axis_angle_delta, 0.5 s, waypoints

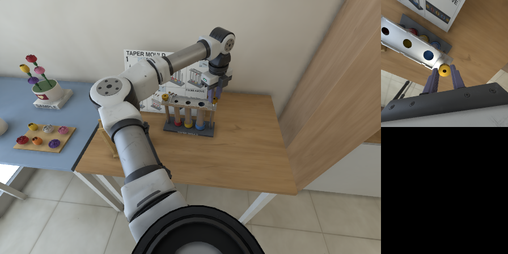R 805 -32 989, 0 -1 -100, 66 -75 0, 29. Base. Head 6 50. Camera 247 8 1459, 64 7 -77, 10 -99 0

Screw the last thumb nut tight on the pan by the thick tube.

position: 0.0 0.0 -0.9; rotation: 0.15 -0.97 -0.20 0.1; gripper: 2.3
